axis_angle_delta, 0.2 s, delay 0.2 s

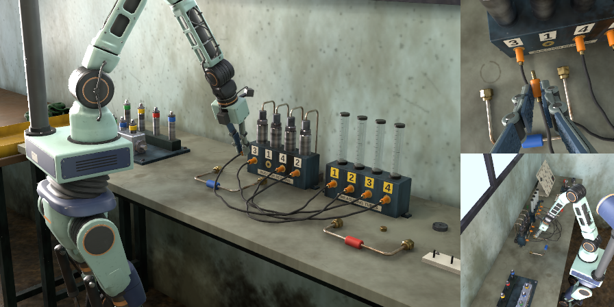R 491 -80 121, 39 12 -91, 29 -96 0, 13. Base. Camera -618 -1612 700, 54 78 -30, 82 -57 1

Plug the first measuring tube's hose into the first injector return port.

position: 3.5 -2.3 -5.3; rotation: -0.04 0.00 -1.00 4.6; gripper: 0.0
